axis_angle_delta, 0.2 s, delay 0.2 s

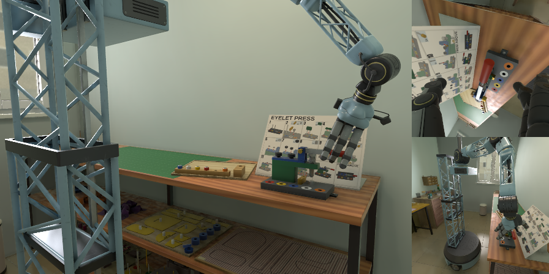R 637 -442 184, 28 47 -84, -90 -18 -40, 149, tips 0 -87 176, 30 119 162, 0 85 179, -30 119 162. Base. Camera -396 -732 332, 76 64 -12, 65 -76 -1

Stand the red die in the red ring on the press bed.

position: -0.8 6.5 2.6; rotation: -0.16 0.15 0.98 16.6; gripper: 12.1; thumb: 0.0 1.3 0.0; index: 0.0 0.5 -0.5; middle: 0.0 -1.7 0.0; ring: 0.0 0.6 -0.5
base: 0.0 0.0 0.0
